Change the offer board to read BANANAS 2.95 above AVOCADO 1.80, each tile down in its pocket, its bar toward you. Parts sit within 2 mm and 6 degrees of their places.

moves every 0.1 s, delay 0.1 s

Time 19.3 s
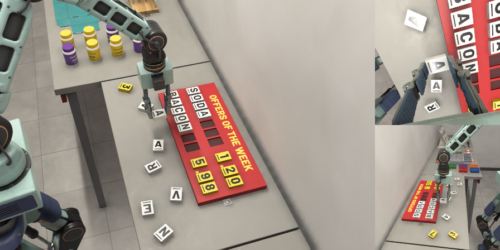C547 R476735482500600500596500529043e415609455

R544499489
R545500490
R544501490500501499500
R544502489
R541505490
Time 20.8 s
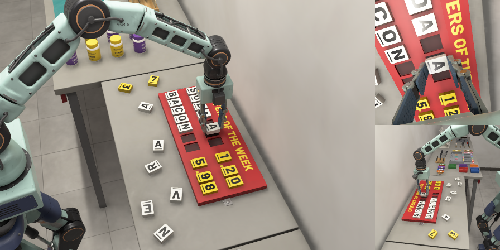C547 R514742473500600500596500527043e439630454

R499508501
R500506500
R500505500
hold
hold
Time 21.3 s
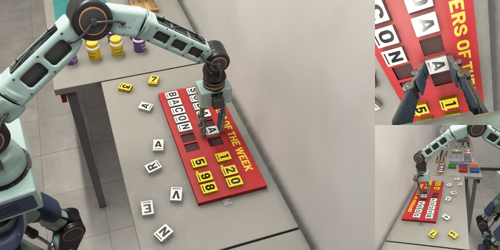C547 R514746473500600500596500528043e440631454

hold
R500500500500500500513
hold
hold
hold
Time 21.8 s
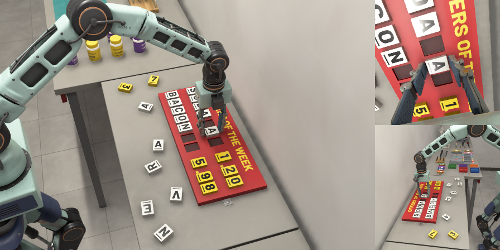C547 R514746473500600500596500528056e440631454

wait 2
R500496500
R500490500
R497484502
R491482505
R481485511
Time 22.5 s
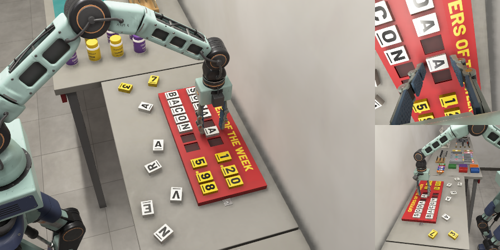C547 R512740474500600500596500528056e437627454

R469491518
R461497522
R458501524500501500500
R465505520
R476508514
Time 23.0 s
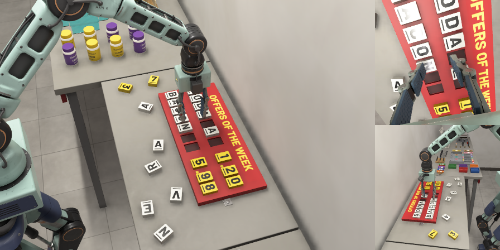C547 R493738485501600500596499527056e425619459

R487507506
R496503502
hold
hold
hold
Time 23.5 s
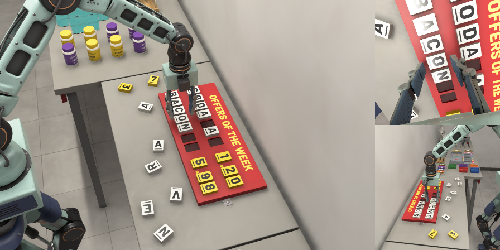C547 R490740487500600500596500527056e423618460

R500506500500499501500
R499511500
R500513500
R500510500
R500506500
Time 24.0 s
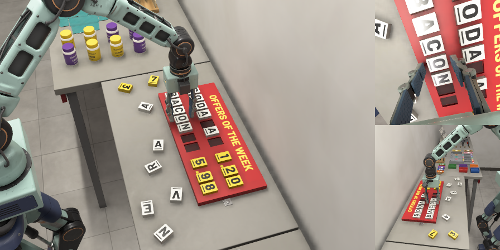C547 R490744487499600500596501528056e425621461

hold
hold
R500500500500500500478
hold
hold
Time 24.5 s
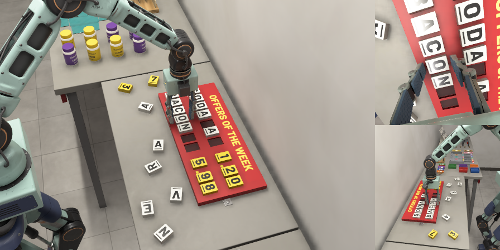C547 R490745487499600500596501528046e425621461

hold
hold
hold
R500499500
R500494500
R501488499
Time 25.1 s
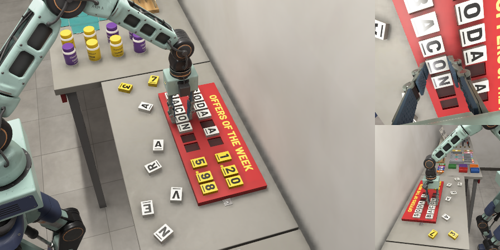C547 R490745487499600500596501528043e425621461

R502482493
R504480484
R509485469
R513493457
R514501451500501500500
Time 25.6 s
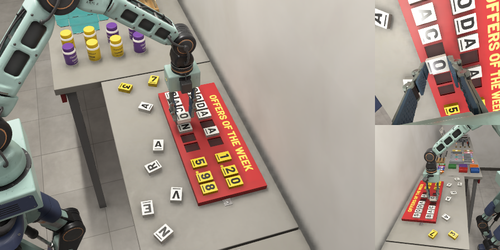C547 R493737477500600500596500528043e425615453

R514505451
R510510464
R506512478499500500500
R502508491
R501503497
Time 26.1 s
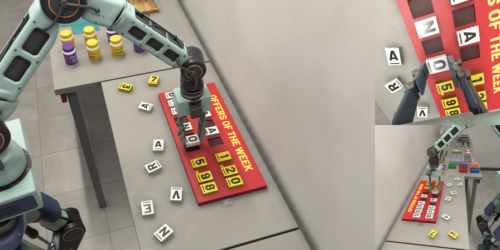C547 R498741458499600500596500527043e430616447

hold
hold
R500504501
R499508501500499500500
R500509501
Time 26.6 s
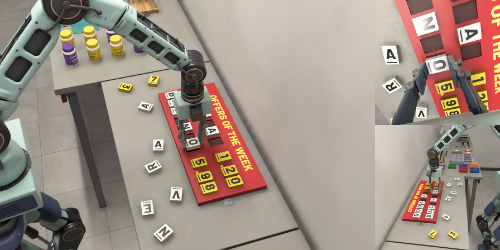C547 R498743458500600500596500528043e431617448

R500507500
R500506500
R500505500
hold
hold
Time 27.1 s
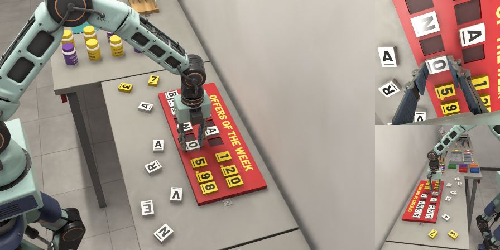C547 R498745458500600500596500528043e432618448

R500500500
hold
hold
hold
R500500500500500500513
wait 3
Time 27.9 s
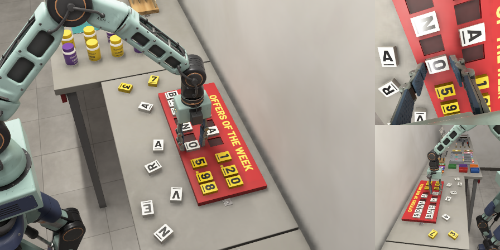C547 R498745458500600500596500528056e432618448

R500498500
R500492500
R500486498
R502484492
R506487481
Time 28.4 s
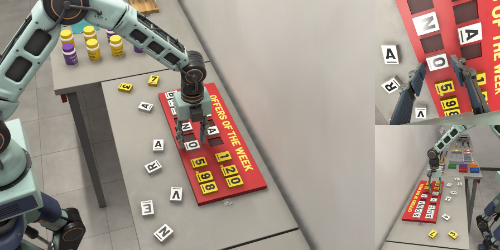C547 R499739456500600500596500528056e430615447

R510493467
R511499462
R509504470
R505506483
R502504493
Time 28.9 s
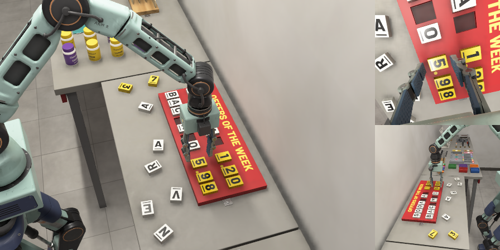C547 R503740442500600500596500528056e434615440

hold
hold
R500505501
R500511501
R500513500
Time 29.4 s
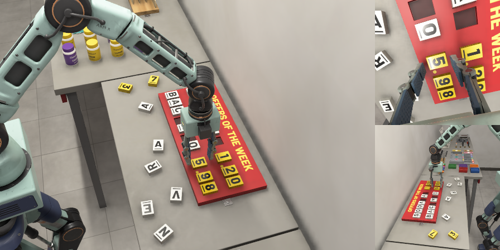C547 R503742442500600500596500528056e435616440

R500510500
R499506500
hold
hold
R501499501500500500478
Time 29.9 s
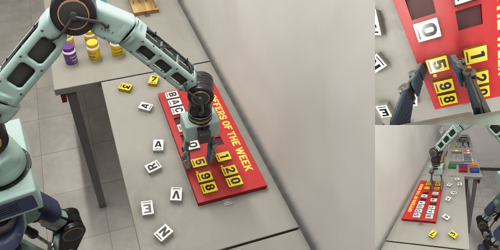C547 R503745441500600500596500528056e436618440

hold
R500500500
hold
hold
hold
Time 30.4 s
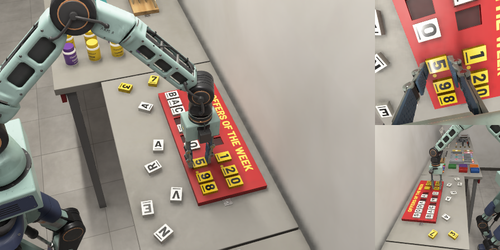C547 R503745442500600500596500528043e436618440

R500499500
R500494500
R500488499
R501481495
R503478488
R506482475
